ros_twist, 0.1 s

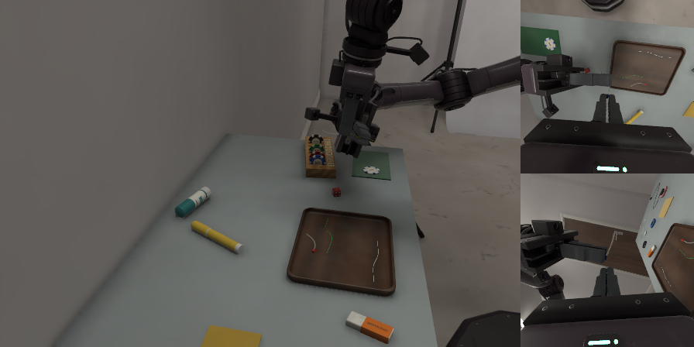R 569 192 172, -16 98 15, 25 19 -95, 1. L 601 202 194, 12 -11 -99, -1 99 -11, 4. Camera 591 947 462, 19 -87 -44, -98 -22 0

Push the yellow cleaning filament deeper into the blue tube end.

right_twist: {linear: {x: -0.017, y: -0.001, z: -0.001}, angular: {x: 0.00, y: 0.00, z: 0.00}}
right_gripper: {position: 0.005}
left_twist: {linear: {x: 0.000, y: 0.000, z: 0.000}, angular: {x: 0.00, y: 0.00, z: 0.00}}
left_gripper: {position: 0.005}
